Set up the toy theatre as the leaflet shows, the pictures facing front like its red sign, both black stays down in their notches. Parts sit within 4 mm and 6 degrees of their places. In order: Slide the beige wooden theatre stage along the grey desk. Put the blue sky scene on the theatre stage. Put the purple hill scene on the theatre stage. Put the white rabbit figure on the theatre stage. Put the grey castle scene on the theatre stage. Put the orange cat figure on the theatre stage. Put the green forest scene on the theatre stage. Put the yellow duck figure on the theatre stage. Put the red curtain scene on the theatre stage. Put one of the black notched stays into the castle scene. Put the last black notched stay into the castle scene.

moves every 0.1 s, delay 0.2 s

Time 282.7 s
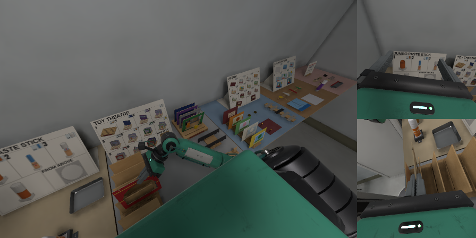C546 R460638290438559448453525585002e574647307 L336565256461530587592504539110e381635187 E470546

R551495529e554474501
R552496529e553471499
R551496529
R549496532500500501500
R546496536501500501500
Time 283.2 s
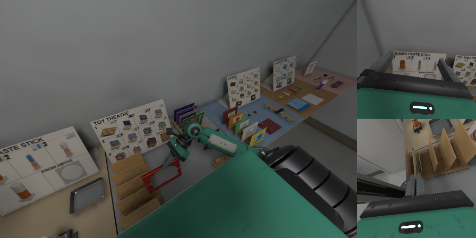C546 R486635305439559448453525585002e601635309 L336565256461530587592504539110e380635187 E470546

R540497542503500502500
R534498547504500502500e518481501
R530499551504500503500
R528499552505500503500
R527499552506500503500
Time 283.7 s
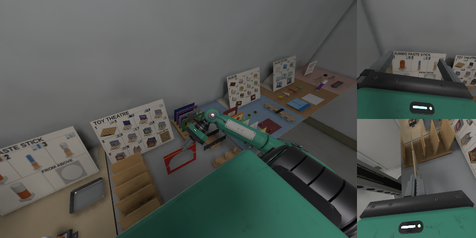C546 R506634326437560450452520585002e619620308 L336565256461530587592505539110e380635187 E470546

R527499552506500503500
R527499552505500503500
R527498552505500502500
R527498551505500502500
R526499551506500503500
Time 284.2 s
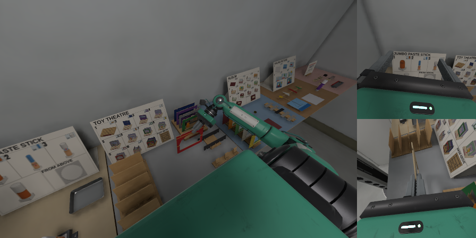C546 R520633353434560455451510587002e621615311 L336565256461530587592505539110e380635187 E470546

R524500552505500503500
R520502551504500502500
R512508545503500501500
R504515536
R500519521
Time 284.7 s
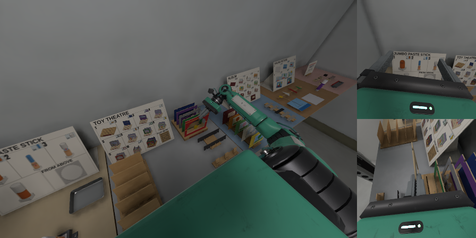C546 R532633381431560460450501587002e616612321 L336565256461530587592505539110e380635187 E470546

R499518507
R500511499
R500504498
hold
hold
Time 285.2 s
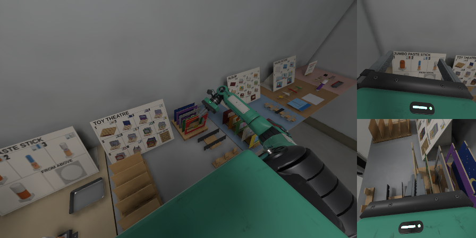C546 R533641388431561461450500587002e609614325 L336565255461530587592505539110e380635187 E470546

hold
hold
R500499498e497503500
R499498498e496504500
hold
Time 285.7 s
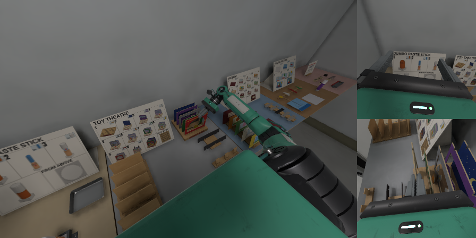C546 R533641389431561461451500587002e609614325 L336565255461530587592505539110e380635187 E470546

hold
hold
R501502499
R502505499501500499500
hold
hold
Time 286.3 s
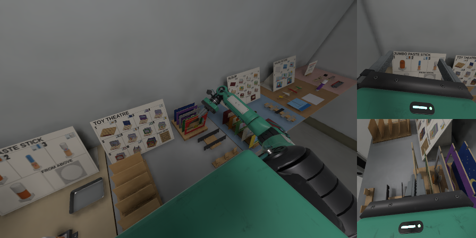C546 R533641388431561461450500587002e608615325 L336565255461530587592505539110e380635187 E470546

hold
R501500499
R501502500
R500504500
R500504499
R500504499
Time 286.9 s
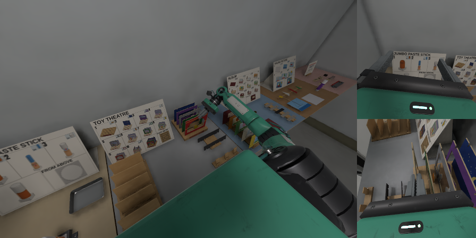C546 R533643388432562461450500587002e608615325 L336565255461530587592505539110e380635187 E470546

R501504499
R500504499
R500504499
R500504499
R500504499
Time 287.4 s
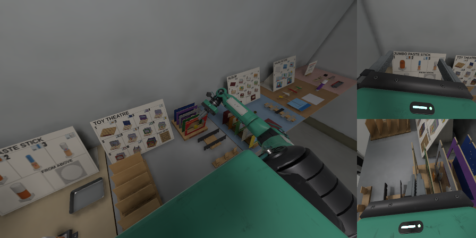C546 R533646389432562461451500587002e608616325 L336565255461530587592505539110e380635187 E470546

R500504498
R500505498
hold
R501501499
hold
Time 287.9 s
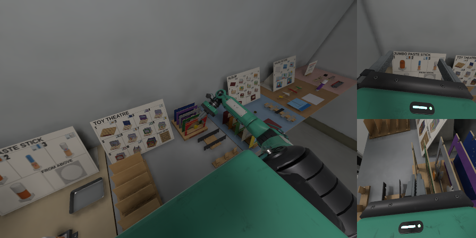C546 R533648389432562461450500587002e607617324 L336565255461530587592505539110e380635187 E470546

hold
R500499499
hold
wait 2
R501499499500500500518
hold
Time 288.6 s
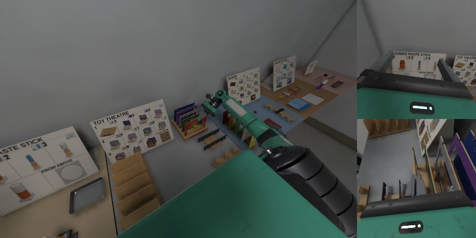C546 R533648389432562461450500587002e607617324 L336565256461530587592505539110e380635187 E470546

hold
hold
R502496500
R506488503
R512477506
R518467509
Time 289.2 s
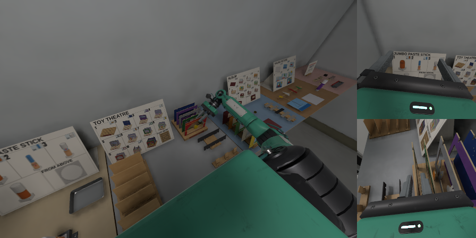C546 R533648389432562461450500587020e608617325 L336565255461530587592505539110e380635187 E470546

R526463507499500499503
R536469499495500495500
R543480491492499491504e524466501
R546495484489499488500e529458499
R541509481489500488503e523469496
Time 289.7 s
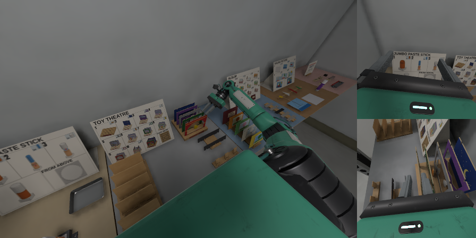C546 R545634392433563460451504587023e613608327 L336565255461530587592505539110e380635187 E470546

R528527483491500491500e509492495
R513539488495499495500
R501544493
R496544495500500499500
R494542495
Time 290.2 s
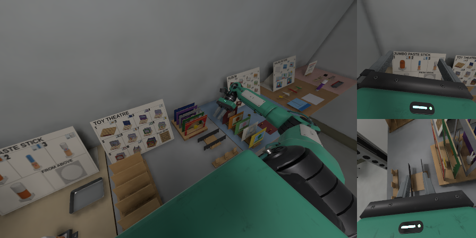C546 R561639385444566449453525584030e621598325 L336565256461530587592505539110e380635187 E470546

R495538495
R496529496
R497519498
R499509499
R500501499
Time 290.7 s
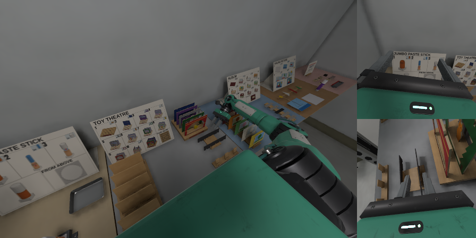C546 R559662383445566449453526584030e617607324 L336565255461530587592505539110e380635187 E470546

hold
hold
R497505496500500499500
R494511493499500499497
R493514491
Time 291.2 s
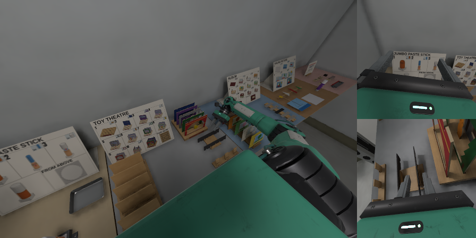C546 R559665383445566449453526584030e616608324 L336565255461530587592505539110e380635187 E470546

R494513491500500500489
R495511492
R497508493
R498504496
hold
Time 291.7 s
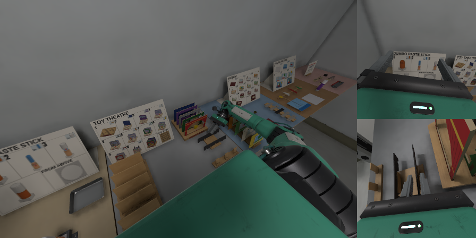C546 R556671379446566448453527584017e615610323 L336565256461530587592505539110e380635187 E470546

hold
R500499499500500500482
hold
hold
hold
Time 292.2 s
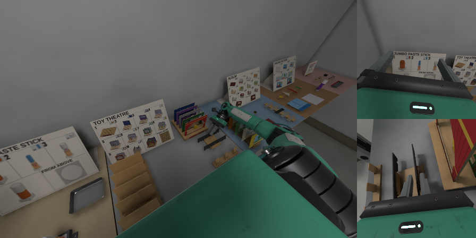C546 R555673378446566448453527584016e615611322 L336565256461530587592505539110e380635187 E470546

hold
hold
R500488501
R499476502500502500500
R498463504502508499500
R497455503503514499500
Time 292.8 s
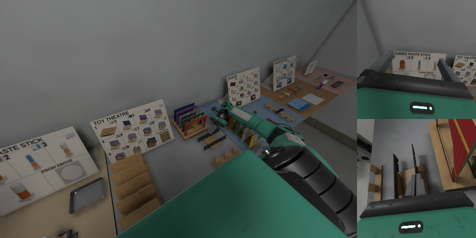C546 R555670379446566448453527584002e615610322 L336565255461530587592505539110e380635187 E470546

R498448503503518500500
R498445504503519500500
R498446505503519500500e528457487
R497448505503518500500e524460486
R496454506504518499500e519468486
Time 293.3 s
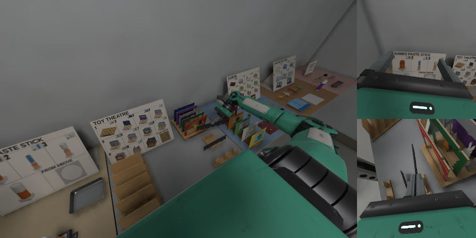C546 R553645381435569468478523595002e629595317 L336565256461530587592505539110e380635187 E470546

R495461508504518499500e514482485
R494470510503519500500e509495486
R493478512503519500500e505503489
R491488515504519499500
R489495517504519499500
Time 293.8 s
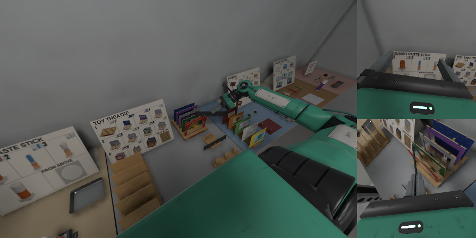C546 R550626386430571495511517598002e638581310 L336565256461530587592505539110e380635187 E470546

R489500518504519499500
R489501519504519499500
R489501519504519498500
R490502518504520498500
R490501518505520499500
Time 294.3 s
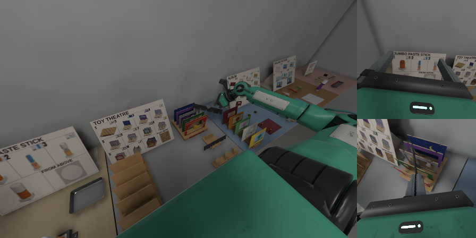C546 R545624395434572523543511590002e639579309 L336565256461530587592505539110e380635187 E470546

R490501518505519499500
R491500518504518499500
R493500516504517499500
R493500514503517499500
R492501514503518499500
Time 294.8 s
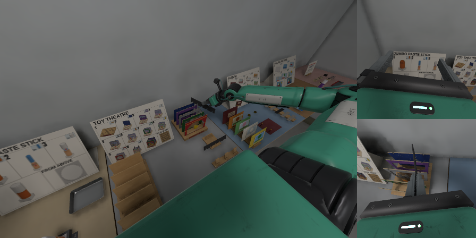C546 R539625404447571546569504573002e635559319 L336565256461530587592505539110e380635187 E470546

R493501514502516499500
R495502511500512498500
R497503507497507497500
R499504502495503497500
R500504500495501497500
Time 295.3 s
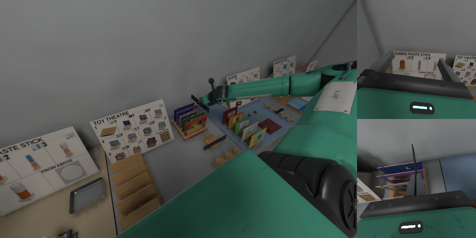C546 R535627412464571561586500551002e625547331 L336565256461530587592505539110e380635187 E470546

R501503499495501497500
R501502499
R500500499498500499500
hold
hold
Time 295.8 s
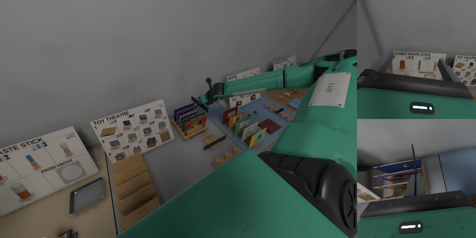C546 R535629412469577556587500549002e619541336 L336565255461530587592505539110e380635187 E470546

hold
R500500499
R499502498
R499504498500499500500
R499504498
R499503498
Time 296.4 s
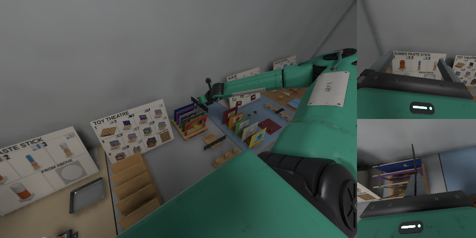C546 R535631412469577555587500549002e618540336 L336565255461530587592505539110e380635187 E470546

R498503498
R499504498500499501500
R500504498
R501504499
R500503499
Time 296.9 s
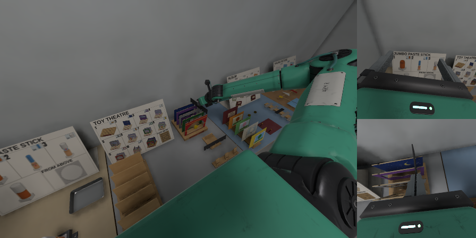C546 R534633412467577555586500551002e618541337 L336565255461530587592505539110e380635187 E470546

R500504499
R500505499
R500505500
R500504500
R500504500501500500500
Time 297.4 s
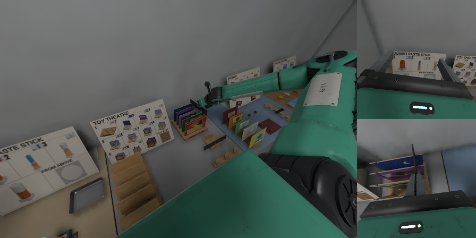C546 R534636412467577554586501551002e617542338 L336565255461530587592505539110e380635187 E470546

R501504499502500500500
R502505497502500501500
R501503497503500502500
R501502498503500502500
R501502499504500502500
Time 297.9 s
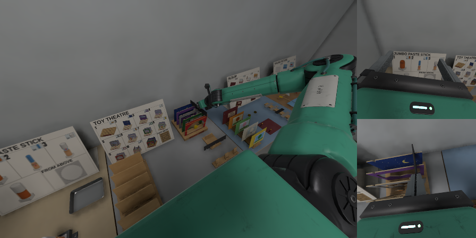C546 R534639412467576556586500551002e617545338 L336565255461530587592505539110e380635187 E470546

R501503499504500502500e501507500
R501503499505500503500
R501503499505500503500
R501504498
R501504498e498501502
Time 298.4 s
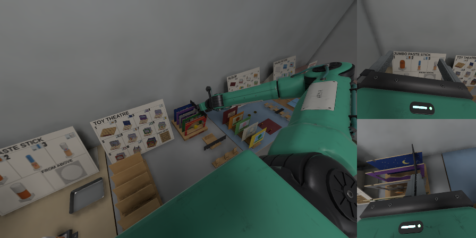C546 R534641412463570562586500551002e620550337 L336565255461530587592505539110e380635187 E470546

R500502499501500500500e497499503
hold
hold
hold
R500499499500500500500
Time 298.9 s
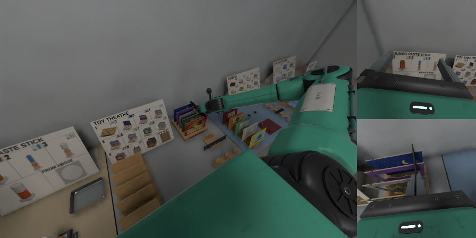C546 R534642412463568563586500551002e621552337 L336565256461530587592505539110e380636187 E470546

hold
hold
hold
R501499499500500500518
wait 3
R500498499
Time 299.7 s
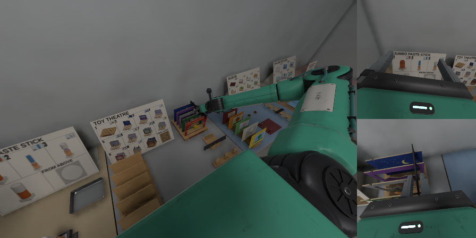C546 R534642411463568563586500551020e621552336 L336565255461530587592505539110e380636187 E470546

R501491496e500494499
R504481492e507489492
R511475481e521494478
R518476468e538518459
R521485462500499500500e544546447
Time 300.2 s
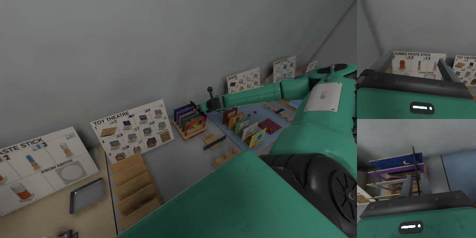C546 R535637409463568563586500551020e622550334 L336565255461530587592505539110e381636187 E470546

R521495463499497500500e537566442
R519501465498496500500
R515501471497491501500
R515501477497485501503e512527460
R513499485497481501500e507519471
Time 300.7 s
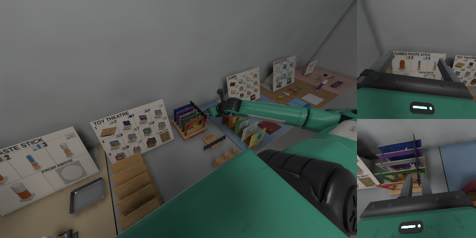C546 R545632392460569561584501554020e640574308 L336565256461530587592505539110e380636187 E470546

R511499489497480501500e503518480
R509499490497480501500e501511489
R509499490496480501500e500505495
R509498490496480501500e499502500
R509498490497480501500e499501502
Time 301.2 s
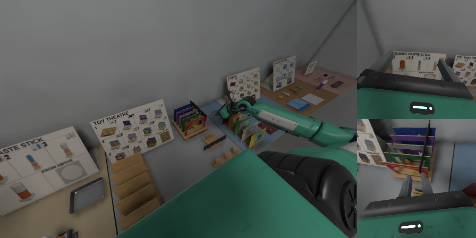C546 R551632385442571540562506578023e644584294 L336565256461530587592505539110e380635187 E470546

R509499489497480502500
R509498490497480502503
R510498490496480501500
R511499490496480500500
R511498490497480501500
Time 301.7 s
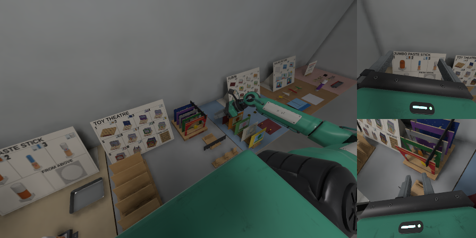C546 R556632381431571513530512595026e644586294 L336565256461530587592505539110e380636187 E470546

R511498489497480501500
R511498489496480501500
R511498489496480501503
R512498490497481501500e495478522
R513499490497481500500e494474524
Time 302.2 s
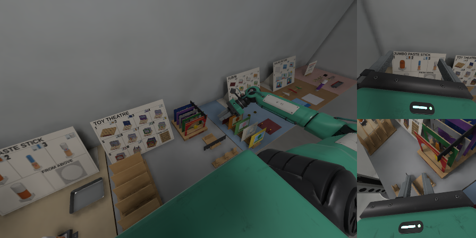C546 R562632376431570483495519598026e642582301 L336565256461530587592505539110e380636187 E470546

R513501490496481500500
R512502490497481500500
R508501493498487500500
R503500496499494500500e495492509
Re499504501
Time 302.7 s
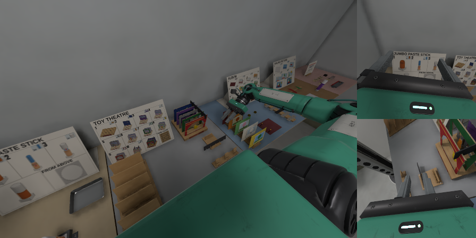C546 R568632372439568459465524591029e639570313 L336565256461530587592505539110e380636187 E470546

Re500511498
Re500514497
Re500518495
R500507496500498500500e498513500
R501521493499494501500e494517505
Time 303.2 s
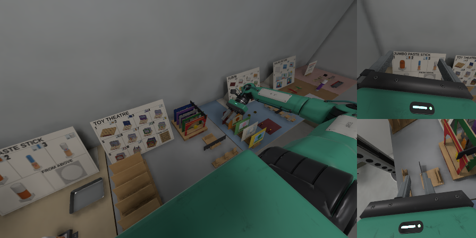C546 R569633371441567455461525588029e638572314 L336565256461530587592505539110e380636187 E470546

R501533492498492501500e490528506
R498540493499494500500
R496544495
R494545495500499500500
R494541495
